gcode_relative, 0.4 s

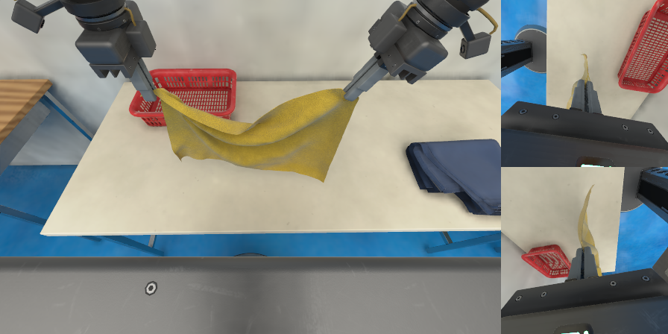R 432 -192 1168, 8 35 -94, -100 0 -8, 2. L 430 192 1168, 8 0 -100, 100 0 8, 3. Base. Head 0 58. Camera 120 0 1398, 53 0 -85, 0 -100 0

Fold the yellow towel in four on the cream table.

T1 G91 G1 X-33.2 Y-18.7 Z-12.0 A0.1 B1.2 C0.0 S1.9
T2 G91 G1 X-33.9 Y20.6 Z-11.6 A0.0 B0.9 C0.1 S0.9
